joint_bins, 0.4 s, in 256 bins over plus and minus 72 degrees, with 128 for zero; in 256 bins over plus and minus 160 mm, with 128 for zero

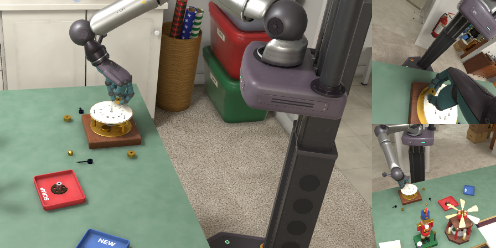R joints 34 86 58 66 127 -95 29, 515 -59 98, 0 0 -100, -99 11 0, 13, tips 15 32 124, 23 60 125, 6 61 124, -10 42 56, -22 41 51. Torso joints 848. Base. Camera 260 1416 977, 2 -84 -54, -99 -9 11

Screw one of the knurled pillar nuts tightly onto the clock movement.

152 126 130 145 149 168 187 0 128 128 128 128 128 128 128 128 128 128 128 128 128 128 128 128 128 128 128
